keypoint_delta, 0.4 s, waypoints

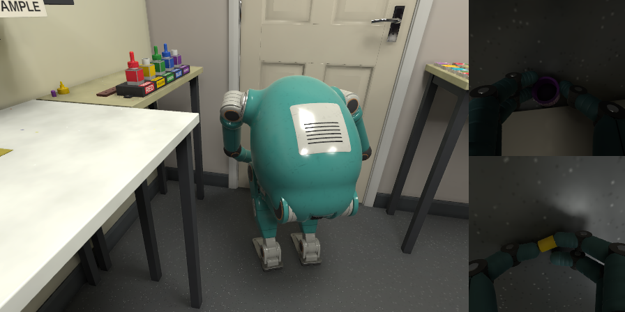R 423 1049 1328, 0 100 0, 75 0 -66, 12, tips 0 -16 129, 12 15 131, -12 11 129. L 190 1024 1474, 3 100 8, -91 -1 41, 26, tips 0 23 145, 12 -18 146, -12 -23 147. Base. Camera 1056, 0 46 89, 100 -1 0

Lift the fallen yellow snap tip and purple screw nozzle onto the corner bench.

R500489499504499499497499505t500500499i500497499m500501501 L499489500505500499496500502t500499500i500498501m500504499 B501500500
